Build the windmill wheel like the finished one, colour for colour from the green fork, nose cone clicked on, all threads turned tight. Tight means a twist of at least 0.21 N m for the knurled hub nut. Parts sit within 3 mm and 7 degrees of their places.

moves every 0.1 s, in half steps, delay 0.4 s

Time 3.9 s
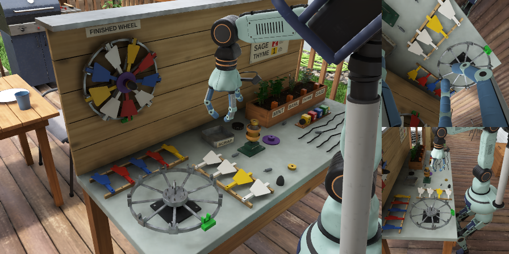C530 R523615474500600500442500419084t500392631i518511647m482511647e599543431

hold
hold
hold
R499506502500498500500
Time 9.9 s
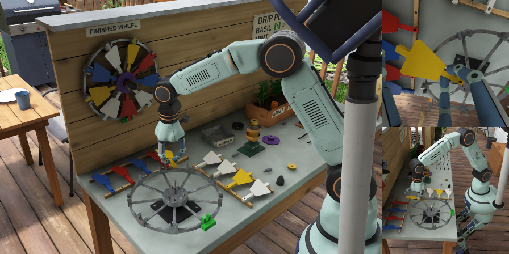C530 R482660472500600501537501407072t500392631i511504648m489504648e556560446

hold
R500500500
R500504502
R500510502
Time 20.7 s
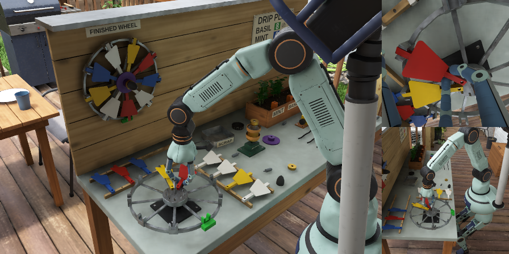C530 R492671467499600500468500405087t500392631i521513647m481512646e560557445

Rm507495502
Rm504498500
Rm499500498
Rm497502498
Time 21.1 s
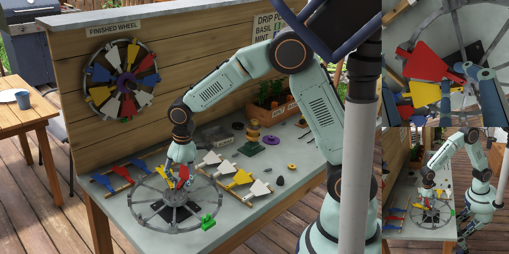C530 R492671467499600500468500405085t500392631i519512647m481511648e560557445

hold
R500498500
R500490500
R500478500
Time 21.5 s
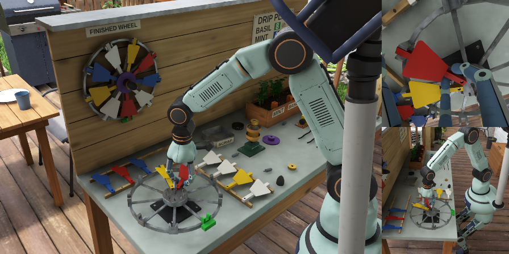C530 R492671467499600500468500405081t500392631i518511647m485509648e560557445

R495458503500496500500
R486446512502488501500
R463458532505470503500
R437478553509450504500
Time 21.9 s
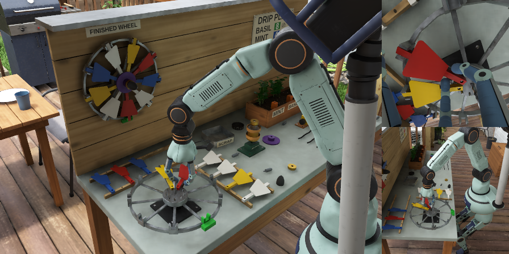C530 R492670467499600500468500405083t500392631i518511647m483510647e561557445

R411494573514430505500
R400504586518418506500
R398524587519416503500
R403544582521420503500
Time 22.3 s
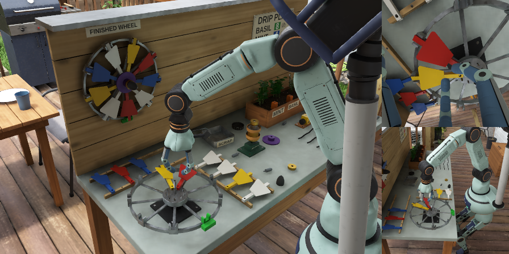C530 R486660471497600502483502401083t500392631i518511647m482510647e559558446

R423562564517438502500
R451568543513460501500
R475552523509478502500
R490530509
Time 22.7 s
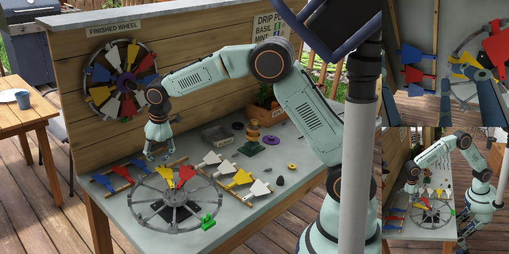C530 R463665492490599512548516414083t500392631i518511647m482510647e544571453

R499514502
hold
hold
hold
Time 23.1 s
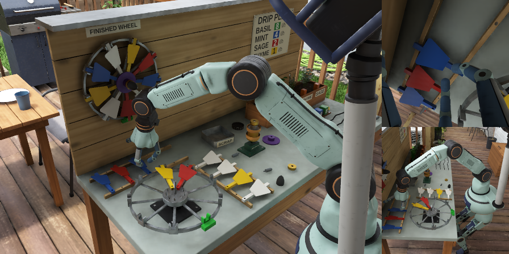C530 R456675498487598516563520425083t500392631i518511647m482510647e538580457

R501502498
R502506500
R502512500
R502520500
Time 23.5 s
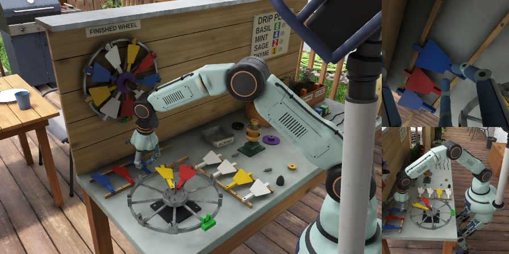C530 R456676498487598516563521425083t500392631i518511647m482510647e538580457

R502524500
R502524500
R500516500
R500508500
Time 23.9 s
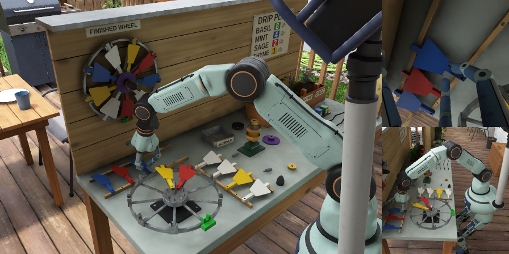C530 R456678498487598516563521425083t500392631i518511647m482510647e537581457

R500504500
hold
hold
hold
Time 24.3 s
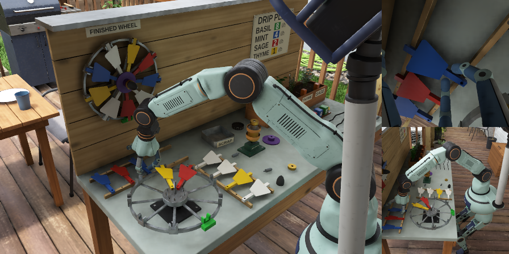C530 R456682498487598516563521425083t500392631i518511647m482510647e536582457

Ri491494500m509495500
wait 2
Ri494497499m506497499
Ri491497497m509496497
Ri487496495m512496495
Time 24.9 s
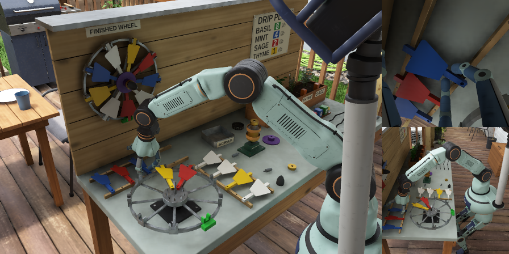C530 R456682498487598516563521425076t500392631i513507648m487507648e536582457

Ri485496493m514496493
Ri482497491m516497491
Ri481498489m518498490
hold
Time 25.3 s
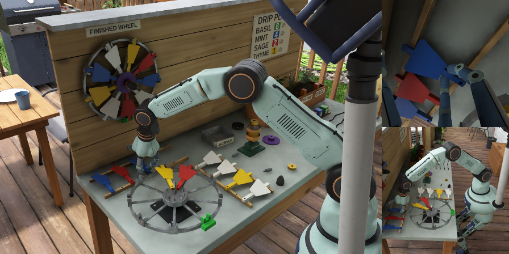C530 R456682498487598516563521425073t500392631i512505648m488505648e536582457

hold
hold
R500494500
R500482500
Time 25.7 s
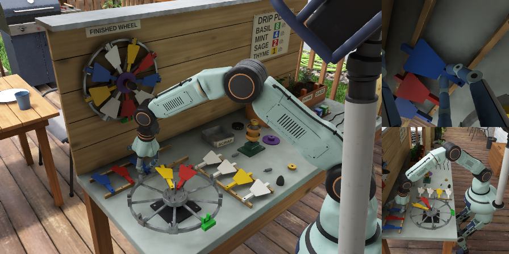C530 R456682498487598516563521425072t500392631i511504647m488504647e536582457

R501458498500502500500
R507434494498508500500
R524412480496528499500
R542406463492548500500
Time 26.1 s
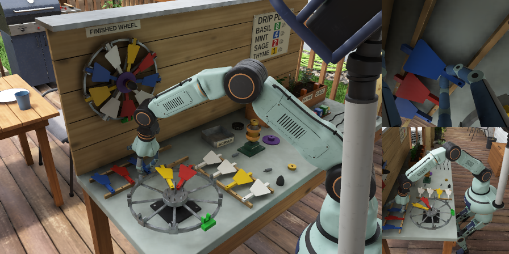C530 R456681498487598516563521425072t500392631i511504647m488504647e537581457

R560420444490570500500
R576442432489588499500
R585468426491598496500
R586488423493600496500
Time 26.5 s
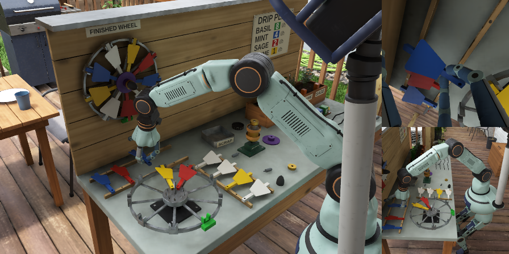C530 R460666495489598516552519417072t500392631i511504647m488504647e544572453

R586498421497602495500
R584500424498600492500
R579500429501594494500
R569504438502582493500
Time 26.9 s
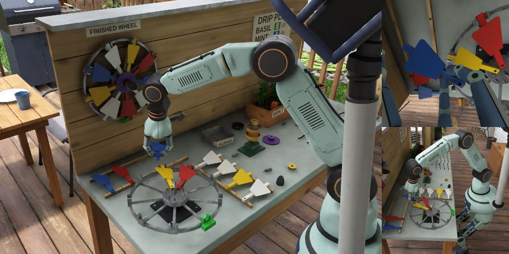C530 R476656480498599513490513401072t500392631i511504647m488504647e556560446

R553516454502560493500
R531528474501534496500
R514530488500516498500
R503524497500506498500
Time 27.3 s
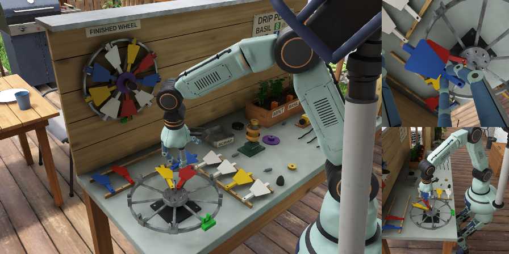C530 R494655464509599510428514432072t500392631i511504647m488504647e564554441

R500514500
hold
hold
hold
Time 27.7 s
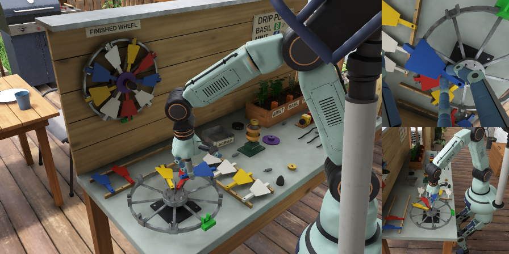C530 R500661459514599508415516450072t500392631i511504647m488504647e564554440

R500502500500500502500
R501504498
R501508498499500504500
R502514500498500509500
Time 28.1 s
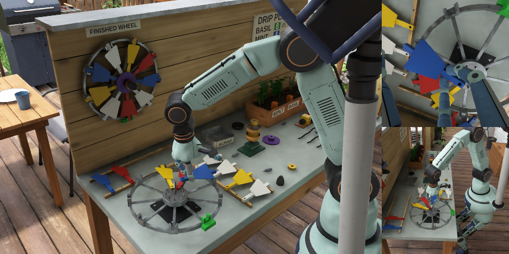C530 R500662459514599508415516451072t500392631i511504647m488504647e563554440

R502518500497500511500
R502522500494500510500
R502524501494502510500
R502524501494500510500
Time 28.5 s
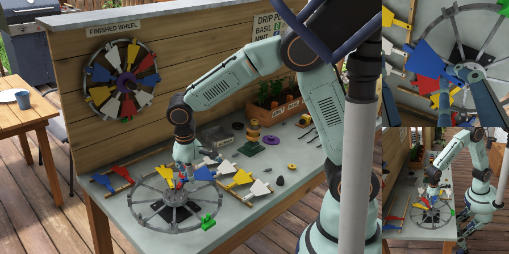C530 R500664459509599507414512451072t500392631i511504647m488504647e565554440

R502520500494500510500
R500516502496500507500
R500510502497500505500
R500506500i497502500m506502499
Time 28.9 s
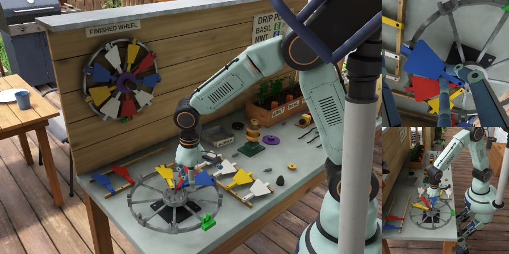C530 R500669458502600503413503450072t500392631i511504647m488504647e566553441

Ri495503500m509503498
Ri492504500m511503498
Ri489504498m514503496
Ri486502496m517501494
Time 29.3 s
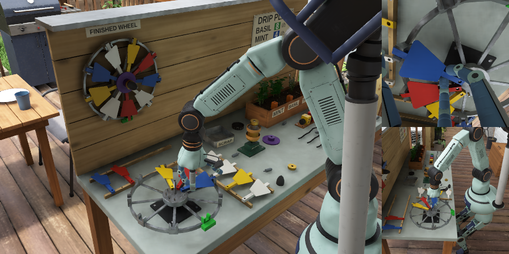C530 R500671459499600501413500450072t500392631i511504647m488504647e566553442

Ri496506498m506505497
Ri501508498m502507497
Ri506510498m497510498
Ri509508499m494509498
Ri510502501m491504500
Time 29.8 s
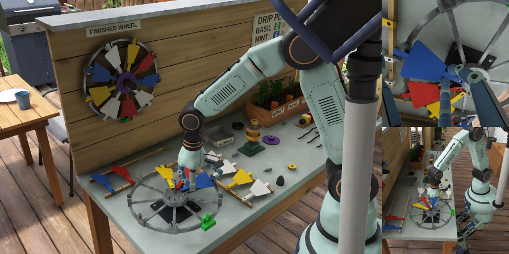C530 R500671459499600501413500450074t500392631i512507649m489506648e566553442

Ri503496502m489497503
Ri498494502m491490505
Ri495495501m498484502
Rm503484500
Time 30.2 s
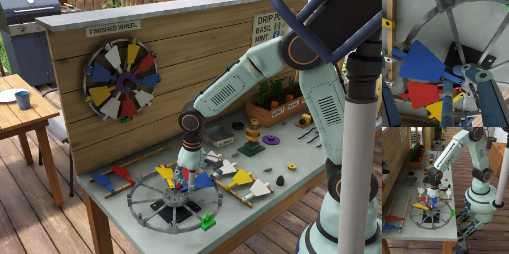C530 R500671459499600501413500450087t500392631i520516647m485515646e566553442

Rm506495500
Ri500500498m504507499
Rm501512499
Rm499510498
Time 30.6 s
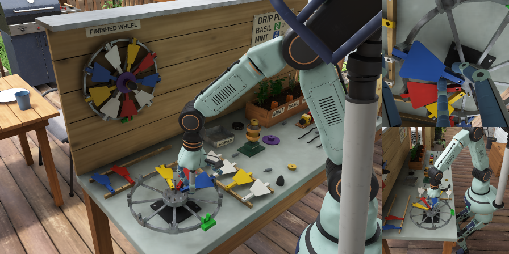C530 R500672459499600501413500450083t500392631i518510649m479499649e566553442

Ri501501499
R500494500
R500482500
R498458500500498500500
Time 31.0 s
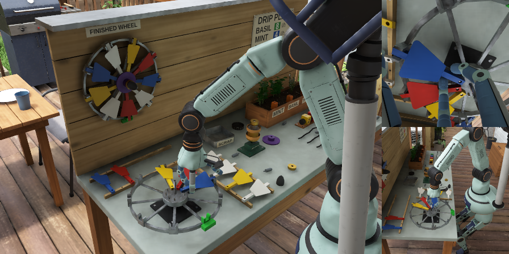C530 R500672459499600501413500450081t500392631i517510648m483508648e566553442

R491438504500494500500
R470424513500476500500
R446424524500454500500
R418444537502432500500
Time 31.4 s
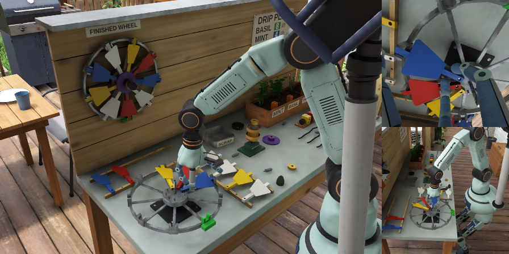C530 R500667459499600501413500450083t500392631i518510647m482510647e568552441

R398468548504414499500
R387490552504404499500
R385508553504404499500
R383530553504402501500
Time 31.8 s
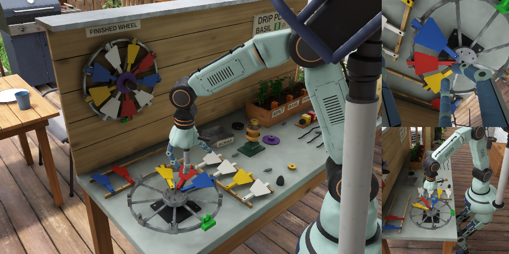C530 R489652464498600501434500425083t500392631i518511647m482510647e566553442

R385552553504404501500
R391574552504408501500
R398588548504414501500
R424588535504436501500
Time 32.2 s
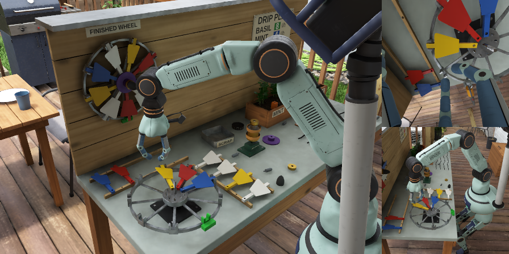C530 R464653475498600503500503400083t500392631i518511647m482510647e546568448

R452574522502460501500
R476548512502480501500
R493526504
R498510500500500502500
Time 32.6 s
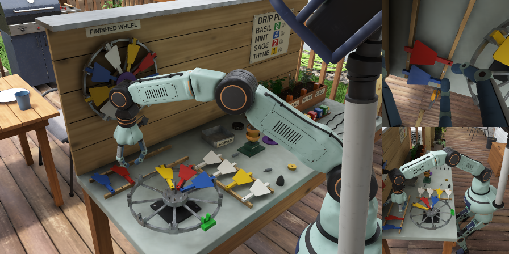C530 R444669485498600503557504418083t500392631i518511647m482510647e527594454

R500502500
hold
hold
R500502500
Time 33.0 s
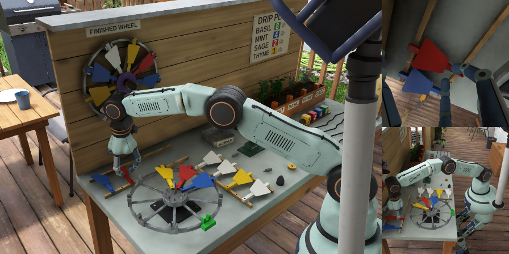C530 R441676486497600504564505424083t500392631i518511647m482510647e524601455

R502506500
R503516497
R503522497
R503526497
R500524500
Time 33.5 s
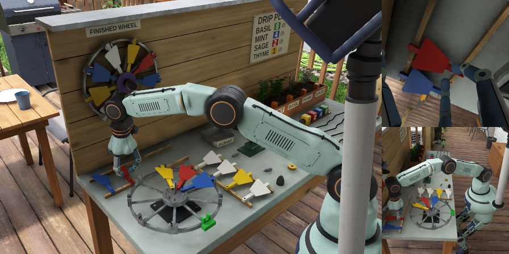C530 R441676486496600504564505423083t500392631i518511647m482510647e524600455

R500516500
R500508500
hold
hold
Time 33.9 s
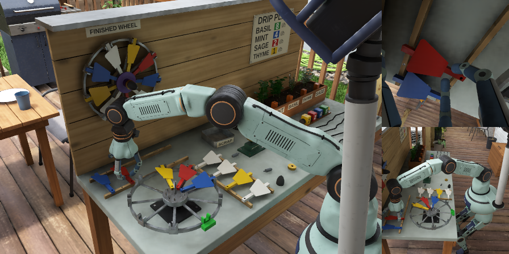C530 R442681486497600504564505423083t500392631i518511647m482510647e524601455

hold
Ri491494500m509495500
hold
hold
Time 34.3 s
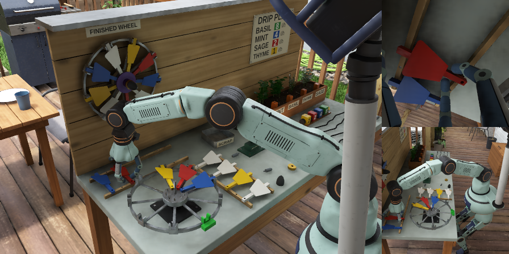C530 R442683486496600504564505423083t500392631i518510647m482510647e524601455

Ri494497499m506497499
Ri491497497m509497497
Ri487497495m512496495
Ri485497493m515497494
Ri483497491m517497492
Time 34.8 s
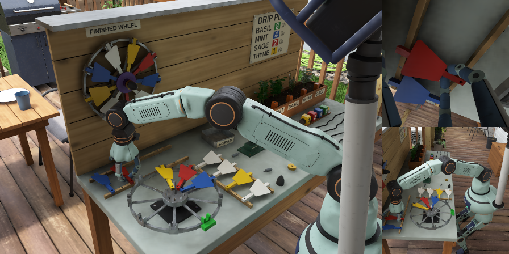C530 R442683486496600504564505423074t500392631i512506648m488506648e524601455

Ri481498489m519498490
hold
hold
hold
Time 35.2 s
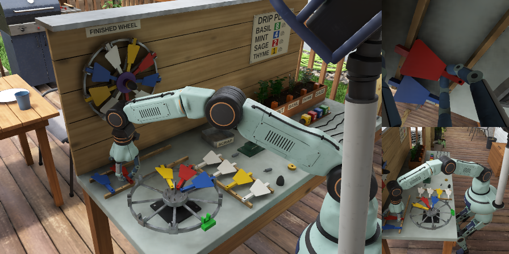C530 R442683486496600504564505423072t500392631i511504648m489504648e524601456

R500492500
R500482500
R505454497500508500500
R512428491500520500500
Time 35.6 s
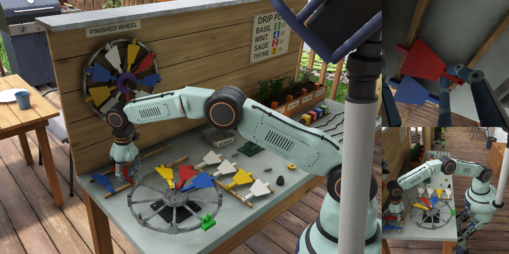C530 R442683486496600504564505423072t500392631i511504647m489504647e524601455

R529406476498544500500
R543394465497570503500
R555392456497588503500
R561400448496598501500
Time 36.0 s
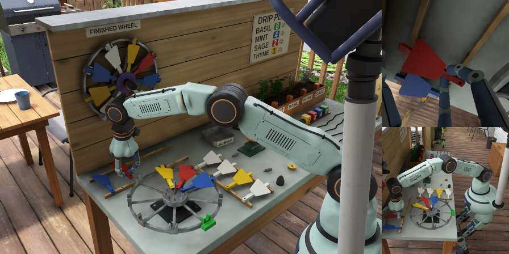C530 R443674485497600504559505419072t500392631i511504647m489504647e526596455

R563424445496602499500
R563452447494604501500
R561478448494604501500
R563492447496604499500
